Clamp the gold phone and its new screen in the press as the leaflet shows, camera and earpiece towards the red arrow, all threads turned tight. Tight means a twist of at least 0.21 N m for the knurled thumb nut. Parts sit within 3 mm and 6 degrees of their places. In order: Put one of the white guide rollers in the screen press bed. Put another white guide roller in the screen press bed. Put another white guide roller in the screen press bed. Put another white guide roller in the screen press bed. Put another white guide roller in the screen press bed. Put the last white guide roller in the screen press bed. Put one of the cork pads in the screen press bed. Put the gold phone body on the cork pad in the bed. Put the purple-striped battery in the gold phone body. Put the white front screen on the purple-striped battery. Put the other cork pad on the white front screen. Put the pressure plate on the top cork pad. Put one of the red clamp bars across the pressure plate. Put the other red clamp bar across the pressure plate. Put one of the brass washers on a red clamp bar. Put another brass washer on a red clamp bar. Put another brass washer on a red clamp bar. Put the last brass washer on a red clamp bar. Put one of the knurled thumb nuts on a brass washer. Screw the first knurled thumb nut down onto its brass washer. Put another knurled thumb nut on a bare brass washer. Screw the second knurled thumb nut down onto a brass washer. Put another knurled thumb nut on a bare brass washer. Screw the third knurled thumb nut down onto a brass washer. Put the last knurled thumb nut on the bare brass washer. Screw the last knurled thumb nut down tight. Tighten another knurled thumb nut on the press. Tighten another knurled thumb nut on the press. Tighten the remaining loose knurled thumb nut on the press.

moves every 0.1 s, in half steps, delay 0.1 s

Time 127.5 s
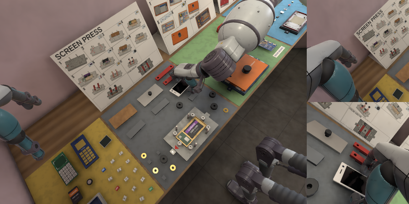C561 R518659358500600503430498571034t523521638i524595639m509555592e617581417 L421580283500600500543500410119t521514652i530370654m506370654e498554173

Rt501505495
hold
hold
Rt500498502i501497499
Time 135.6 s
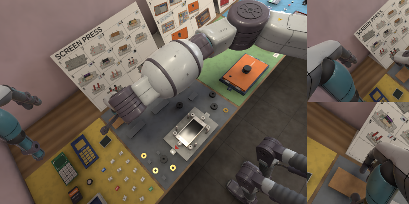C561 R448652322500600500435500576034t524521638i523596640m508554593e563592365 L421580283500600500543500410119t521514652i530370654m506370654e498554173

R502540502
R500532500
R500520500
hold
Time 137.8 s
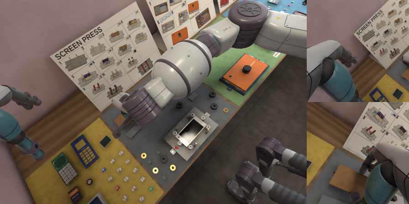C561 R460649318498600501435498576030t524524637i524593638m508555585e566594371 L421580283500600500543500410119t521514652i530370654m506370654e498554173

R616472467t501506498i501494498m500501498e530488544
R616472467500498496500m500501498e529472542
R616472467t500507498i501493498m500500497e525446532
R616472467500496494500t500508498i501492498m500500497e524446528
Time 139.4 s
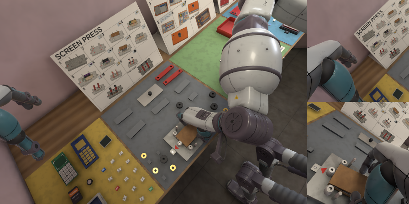C561 R521651301500600500431500572031t524524637i524593638m508556579e578577387 L421580283500600500543500410119t521514652i530370654m506370654e498554173

R500502500498502502500
R500502500496502506500
R504502502495504510500
R504502504493504515500
R504506504495504512500
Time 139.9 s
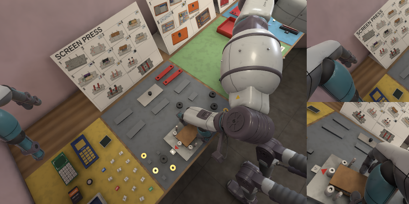C561 R522651301495600497432498574031t524524637i524593638m508556579e580579389 L421580283500600500543500410119t521514652i530370654m506370654e498554173

R502508502
R500512500500500502500
R500512498500500502500e498502498
R502510498e498500498
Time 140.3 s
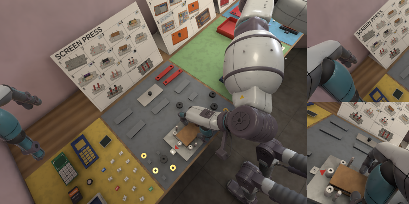C561 R522652301490599496433496574031t524524637i524593638m508556579e580580390 L421580283500600500543500410119t521514652i530370654m506370654e498554173

R500500500
hold
hold
hold
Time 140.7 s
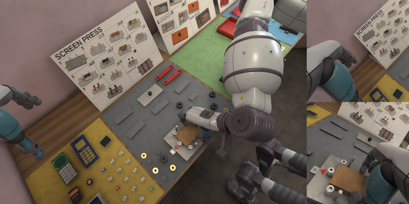C561 R522653301490599496433496574031t524524637i524593638m508556579e580580390 L421580283500600500543500410119t521514652i530370654m506370654e498554173

hold
hold
hold
hold
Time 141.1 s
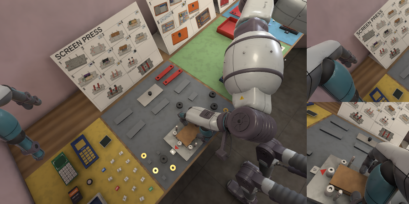C561 R522653301490599496433496574031t524524637i524593638m508556579e580580390 L421580283500600500543500410119t521514652i530370654m506370654e498554173

Rt501507498i501493498
Rt500503499i500497499
Rt500500501i500500501
Rt500499502i500501502
Rt498499502
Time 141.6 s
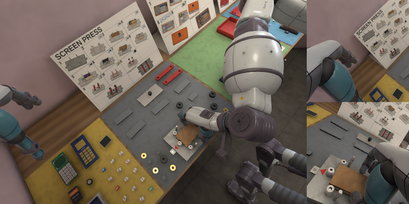C561 R522653301490599496433496574031t523524637i524593639m508556579e580580390 L421580283500600500543500410119t521514652i530370654m506370654e498554173

Rt499496505i499503505m500499503
R502500500t498496505i498504505m500499507
Rm500500507
Ri499502502m500500508
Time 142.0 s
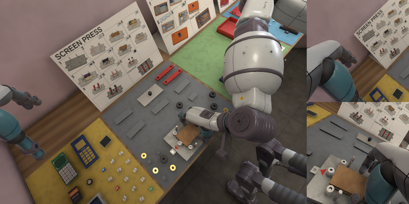C561 R522653301490599496433496574037t522519643i522597645m508555584e580580390 L421580283500600500543500410119t521514652i530370654m506370654e498554173

Rt500499501m500500506
R500498500t501500498i500499498m500499506
R500484500t503505490i502496492
R498466500500496500500t502509490i502493490
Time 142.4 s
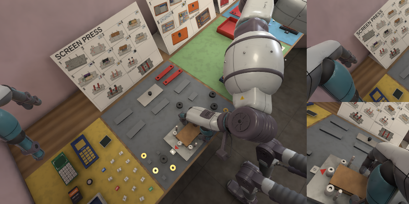C561 R522653301490599496433496574038t522519643i522598645m508555591e580580390 L421580283500600500543500410119t521514652i530370654m506370654e498554173

R485456513502476498500t501510493i502491493
R470460532504454498500t500509498i501490497
R447474560504444498500i501494499e578480570
R428492582502444498500i501495500e584494572
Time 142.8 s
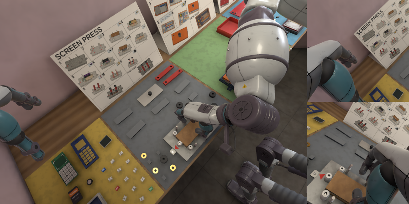C561 R519645303492600496422496562021t524530633i525587636m508554593e586575395 L421580282500600500543500410119t521514652i530370654m506370654e498554173

R415504593502442498500t501496500i501496500e581506566
R413512595502440498500t501496499i501495499m500500499e571516555
R413514595502438498500t500499500i500499500m500500501e557514542
R413514595502438500500t500504500m500500501e540502527
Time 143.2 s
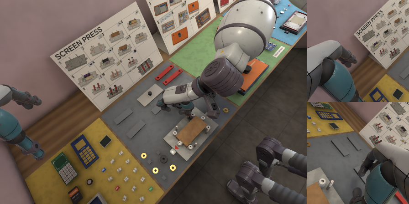C561 R503645321497600497403498525018t524530633i526581635m508554593e601575407 L421580283500600500543500410119t521514652i530370654m506370654e498554173

R419510589502442502500e523494514
R428512580502450500500t500501499i500499499m500500499
R437510567500458500500t500502500i500501500m500500499
R450508554500466500500t500501500
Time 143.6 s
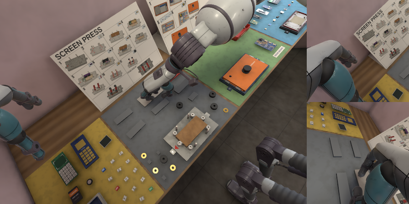C561 R487648339500600499401500484015t524533633i526581635m508554593e605575410 L421580283500600500543500410119t521514652i530370654m506370654e498554173

R467506537500476502500e494520498
R485502517500488502500e496508498
R496500504
hold
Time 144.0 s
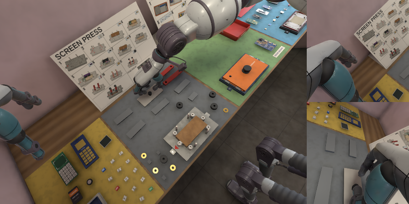C561 R479649347500600500406500466014t524534633i526582635m508554593e604579410 L421580283500600500543500410119t521514652i530370654m506370654e498554173

hold
R498522506502502500500
R497542512
R497550510
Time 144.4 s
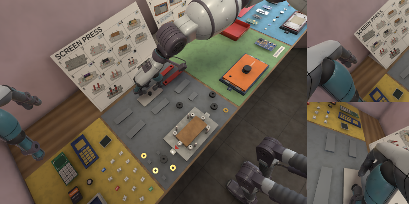C561 R479652348500600500406500466014t524534633i526582635m508554593e603582410 L421580283500600500543500410119t521514652i530370654m506370654e498554173

R498542506
R500526502e496508498
R500510500
hold
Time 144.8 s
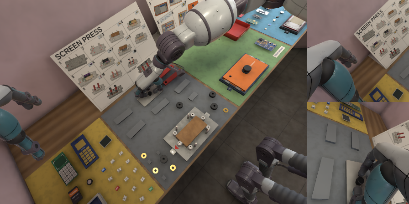C561 R479659349500600500406501466014t524534633i526582635m508554593e603585410 L421580283500600500543500410119t521514652i530370654m506370654e498554173

Rt500501500i500498500
Rt500505500i500495500
hold
Ri501495500
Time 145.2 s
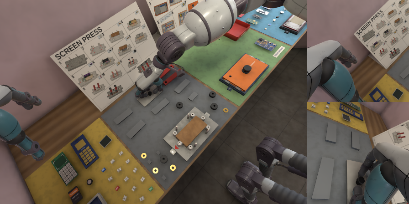C561 R479659349500600500406500466010t524537633i526579635m509554593e603584410 L421580283500600500543500410119t521514652i530370654m506370654e498554173

Ri501495500
Ri500499500
Rt500501500i500501500
Rt500499499i500498499
Rt500502498i501495498m500500498
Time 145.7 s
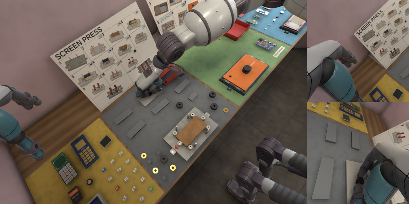C561 R479659349500600500406500466006t525539633i527576635m509554593e603584410 L421580283500600500543500410119t521514652i530370654m506370654e498554173

Rt500505498i501492497m500499496
Rt500506498i501493497
Rt501507498i501493498m500500496
Rm500500496
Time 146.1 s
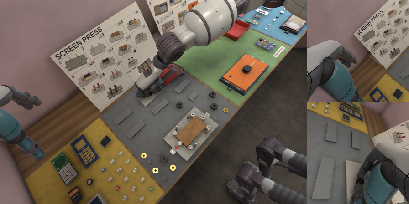C561 R479659349500600500406500466003t524540632i527573634m509554589e603584410 L421580283500600500543500410119t521514652i530370654m506370654e498554173

Rt501507498m500500496
Ri501493497m500500496
R500496500m500500496
R500482500
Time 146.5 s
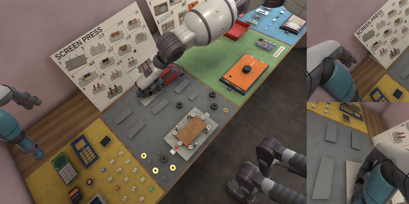C561 R479659349500600500406500466003t524540633i527573635m509554584e603584410 L421580283500600500543500410119t521514652i530370654m506370654e498554173

R500464498m500501497
R513456483
R531456463e510466503
R553460440m500501498e516454505
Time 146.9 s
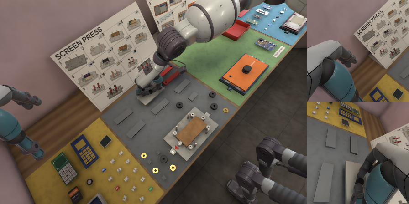C561 R482651345500600500406500466004t524540633i527573635m509555580e604580410 L421580283500600500543500410119t521514652i530370654m506370654e498554173

R568460422e518452505
R577462412e514462503
R579464409e510462499
R581466409e506462496
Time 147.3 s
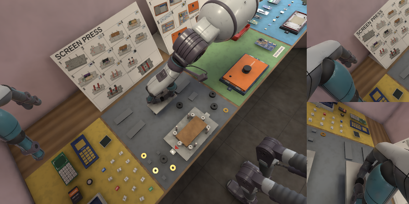C561 R497644328500600501406500467004t524540633i527573635m509556578e608571411 L421580283500600500543500410119t521514652i530370654m506370654e498555173

R579462409e501462492
R581470407e495470490
R577482410498498498500e489476487
R564514425e483496489
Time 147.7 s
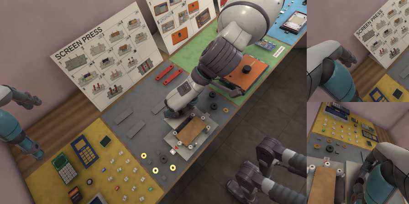C561 R512638311499600501406500467004t524540633i527573635m509556578e608565410 L421580283500600500543500410119t521514652i530370654m506370654e498554173

R550546444e475522490
R528558468e480534496
R511552487e486536499
R504530498e494524500
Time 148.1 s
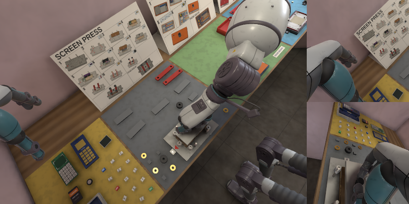C561 R520646301500600500406500466004t524540633i527573635m509556578e604568408 L421580283500600500543500410119t521514652i530370654m506370654e498554173

R502510500e500506502
hold
hold
hold
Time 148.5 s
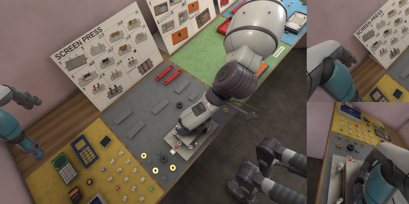C561 R521649301500600500406500466004t524540633i527573635m509556578e603571408 L421580283500600500543500410119t521514652i530370654m506370654e498554173

R498504502
R498508504
R500512502
R500512500
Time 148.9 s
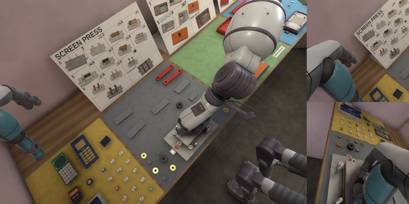C561 R520650301500600500406500466004t524540633i527573635m509556578e603571408 L421580283500600500543500410119t521514652i530370654m506370654e498554173

R500508500
hold
R500498500
hold
R500500500
hold
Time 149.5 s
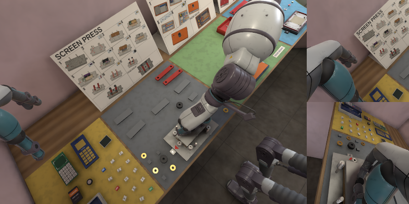C561 R520651301500600500406500466004t524540633i527572635m509556578e603573408 L421580283500600500543500410119t521514652i530370654m506370654e498554173

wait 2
Rt501504498i501496498
Rt500501500i500499500
Rt500499500i500501500
hold
Rt500499500i500501500
Rt500499500
Rt500495500i499504499
Rt500494501i499508499m500499506
Rt500497500i499506500m500500507
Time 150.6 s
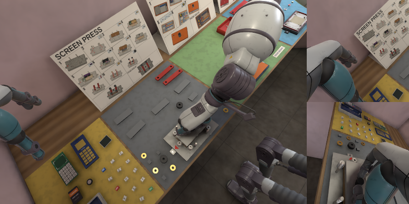C561 R520651301500600500406500466011t524535633i526577635m509556579e603573408 L421580283500600500543500410119t521514652i530370654m506370654e498554173

Rt500501500m500500507
R500492500t500500499i500502500m500500507
R500472500500504500500m500500506
R495458516500518500500t500499500m500499505
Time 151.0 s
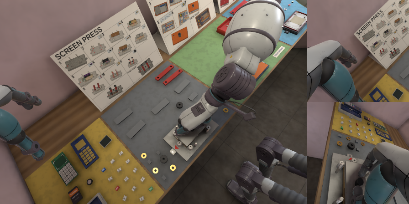C561 R520650301500600500406500466014t524534633i526582635m509555589e603572408 L421580283500600500543500410119t521514652i530370654m506370654e498554173

R488460547500540500500e516468503
R478476582500556498500m500500502
R473498609500558498500m500500501
R468516625502556500500e534508521
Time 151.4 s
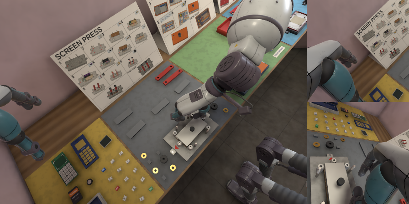C561 R517643313501600499400501496015t524534633i526583635m509554592e606567409 L421580283500600500543500410119t521514652i530370654m506370654e498554173

R466524631502558500500e530512520
R464522631502560500500e521508512
R468526629504560500500e513514511 Le500502500
R466524627504560500500e506510506
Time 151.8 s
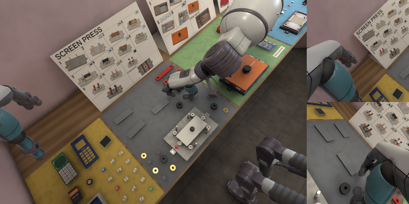C561 R510647340501600498407501537015t524534633i526583635m509554593e613570414 L421580283500600500543500410119t521514652i530370654m506370654e498554173

R470530625504558500500e500520504
R469518613504552500500e496512500
R479520586502540500500e494510498
R486510553502526500500e492506497
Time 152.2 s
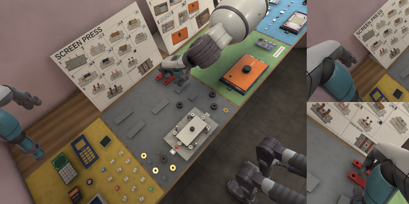C561 R504652364501600499428501570015t524534633i526583635m509554593e614573415 L421580283500600500543500410119t521514652i530370654m506370654e498554173

R494504523e494500496
Re496504498
R498496500
R500502500502500500500
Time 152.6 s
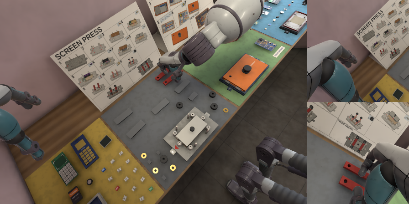C561 R503653369500600499434501575015t524534633i526583635m509554593e614574415 L421580283500600500543500410119t521514652i530370654m506370654e498554173

hold
R500508500
R502520502504500502500
R504532502504502504500
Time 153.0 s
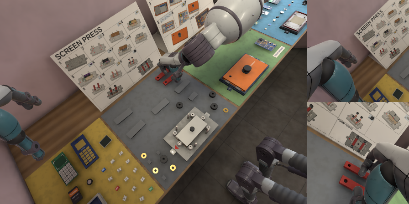C561 R503654369500600500434500575015t524534633i526583635m509554593e613574415 L421580283500600500543500410119t521514652i530370654m506370654e498554173

R502536502e496516500
R500530502
hold
hold
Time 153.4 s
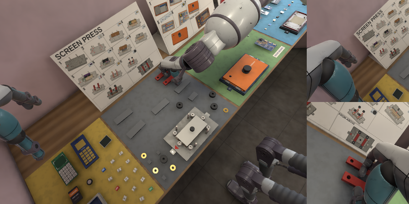C561 R503659370498600502435497576015t524534633i526582634m509554593e613577415 L421580283500600500543500410119t521514652i530370654m506370654e498554173

R500508500t500503500i500498501
Rt500505500i500497501
Ri500496501
Ri500496501
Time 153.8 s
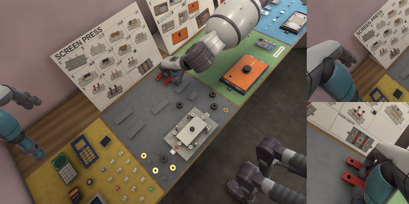C561 R503659370498600503435496576010t524537633i526580635m509554593e613577415 L421580283500600500543500410119t521514652i530370654m506370654e498554173

Rt500502500i501496501
Ri501495500
Rt500502500i501495500
Rt500499499i500499499
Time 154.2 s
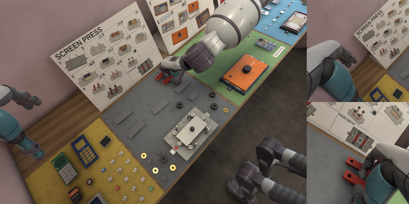C561 R503659370498600503435496576007t524539633i527577636m509554593e613577415 L421580283500600500543500410119t521514652i530370654m506370654e498554173

Rt500502498i500498498m500500498
Rm500500496
Rt500503499i500497500
Rm500500496
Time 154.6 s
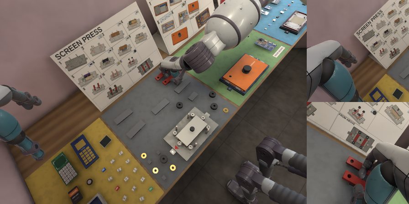C561 R503659370498600503435497576007t524539632i527576634m509554590e613577415 L421580283500600500543500410119t521514652i530370654m506370654e498554173

hold
hold
R500506500t501503499m500500499
R500502500
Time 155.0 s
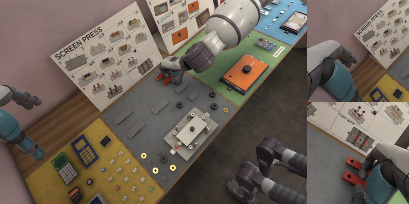C561 R503659370498600503435497576006t524539633i526576635m509554587e613577415 L421580283500600500543500410119t521514652i530370654m506370654e498554173

hold
hold
hold
R500502500
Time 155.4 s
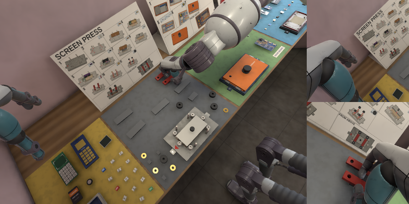C561 R503659370498600502435497576006t524539633i526576635m509554586e613577415 L421580283500600500543500410119t521514652i530370654m506370654e498554173

hold
hold
hold
hold
R500482500500498500500
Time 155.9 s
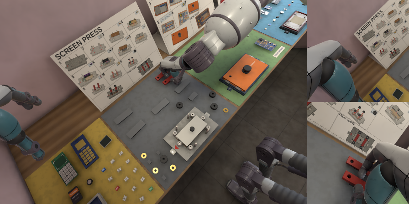C561 R503659370498600502435497576006t524539633i526576635m509554586e613577415 L421580283500600500543500410119t521514652i530370654m506370654e498554173

R500466498502494500500
R502458480500476500500t500504499i500496499e516474505
R508466453498456500500e525474508
R516470422498448500500t500505499i501495498m500500498e518478505
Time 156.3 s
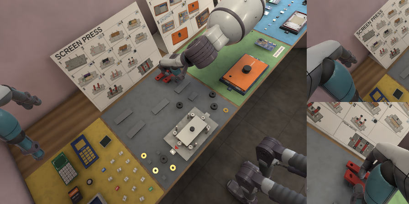C561 R504652365498600502423497564003t524541632i527573635m509554586e616573416 L421580283500600500543500410119t521514652i530370654m506370654e497555173

R520472396498448498500t500504499i501496498m500500497e504484500
R523480382498442498500t500504499i501496498e496490496
R518486402498450498500t500499502i500499502m500500508e496492496
R508488451498472500500t500502502i500498502
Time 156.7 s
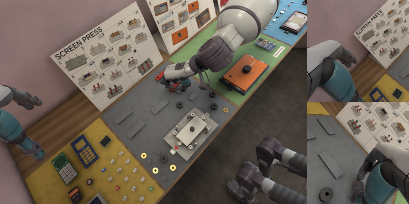C561 R508648345498600502406498533000t525545631i528569633m509554584e616570415 L421580283500600500543500410119t521514652i530370654m506370654e498555173

R503498488t500503502i500498502
Rt499505500i500496500
Rt499505500i500497500
Rt500501499i500499499
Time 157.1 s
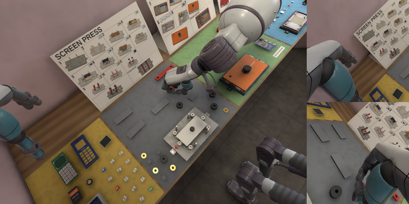C561 R508647342498600501404498527000t524548633i528567635m509554592e615569415 L421580283500600500543500410119t521514652i530370654m506370654e498554172

Rt501504498i501496498m500500498
R498498504500504500500i501495497m500500497
R491494519500518500500t501498499i500502499m500500499
R481492542500532500500t500489501i498512500m500500501
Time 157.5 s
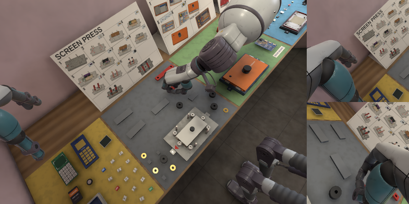C561 R508647343498600501404498529000t524549633i528565635m509554590e615570415 L421580283500600500543500410119t521514652i530370654m506370654e498554172

R468502577500540498500t500485501i498517501m500500502e494498496
R456514604500542498500m500500502e494508498
R451520616500544498500e490514497
R454524608500544498500e486514495
